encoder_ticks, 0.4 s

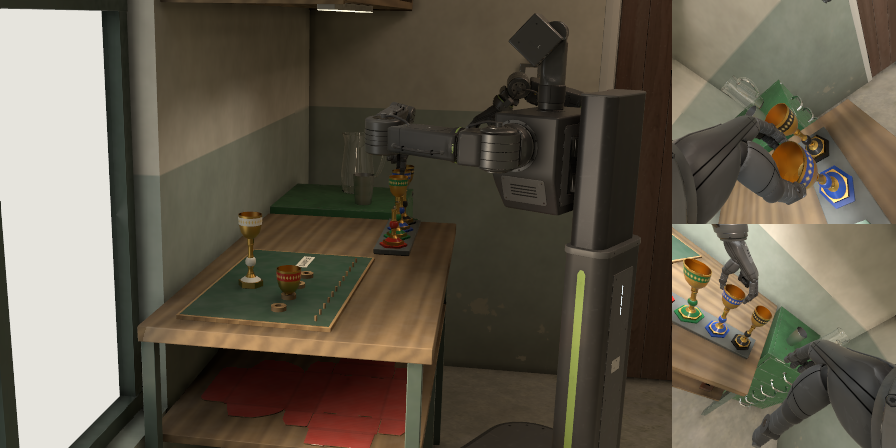R joints 143 88 -124 122 -91 71 -159, 441 -340 1029, 0 0 -100, 97 26 0, 81, tips 13 -10 103, 18 89 104, 3 90 105, -11 90 102, -24 88 86. L joints 91 11 -87 78 78 -58 20, 568 -104 952, 0 0 -100, -63 77 0, 48, tips 13 -9 105, 20 -70 106, 5 -69 105, -9 -34 50, -18 -34 46. Torso joints 646. Base. Camera -925 1950 1394, 63 -74 -23, -76 -65 1
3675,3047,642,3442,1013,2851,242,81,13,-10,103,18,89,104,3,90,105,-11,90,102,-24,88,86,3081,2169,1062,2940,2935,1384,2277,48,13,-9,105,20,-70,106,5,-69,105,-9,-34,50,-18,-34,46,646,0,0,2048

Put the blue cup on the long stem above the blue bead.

3675,3048,642,3442,1013,2851,242,81,13,-10,103,18,89,104,3,90,105,-11,90,102,-24,88,86,3080,2171,1062,2942,2934,1385,2278,49,13,-8,105,20,-71,106,5,-70,106,-9,-34,50,-18,-35,46,646,0,0,2048
